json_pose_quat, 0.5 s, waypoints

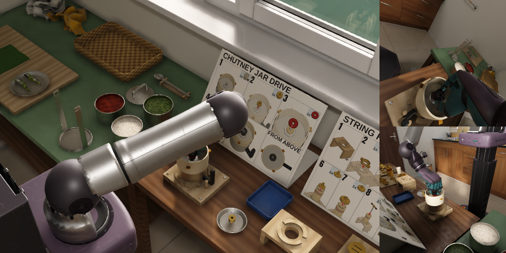R 524 172 130, 1 1 -100, -57 82 0, 14, tips 16 26 124, 17 66 125, 7 45 62, -10 43 56, -22 42 51. Base. Camera -172 -655 1313, 45 55 -71, 77 -64 0
{"arm": {"position": [0.524, 0.172, 0.130], "rotation": [0.006, -0.301, 0.954, 0.001], "gripper": 0.014, "thumb": [0.016, 0.026, 0.124], "index": [0.017, 0.066, 0.125], "middle": [0.007, 0.045, 0.062], "ring": [-0.010, 0.043, 0.056], "little": [-0.022, 0.042, 0.051]}, "base": [0.000, 0.000, 0.000]}

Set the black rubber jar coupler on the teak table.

{"arm": {"position": [0.523, 0.171, 0.139], "rotation": [0.001, -0.504, 0.864, 0.000], "gripper": 0.000, "thumb": [0.018, 0.045, 0.119], "index": [0.018, 0.048, 0.119], "little": [-0.022, 0.042, 0.050]}}
